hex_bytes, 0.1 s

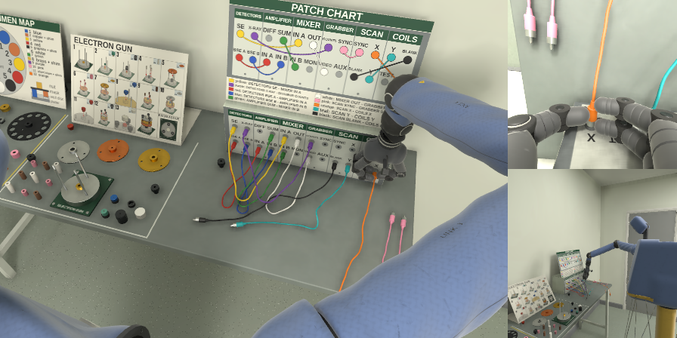R 356 931 784, 4 99 16, -97 0 24, 5, tips 0 -15 158, 15 11 159, -15 14 161. Base. Camera 1843, 0 75 66, 100 0 0

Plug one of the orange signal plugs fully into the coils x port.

8058007FD800800800FFF800800800800800800800800800800800800
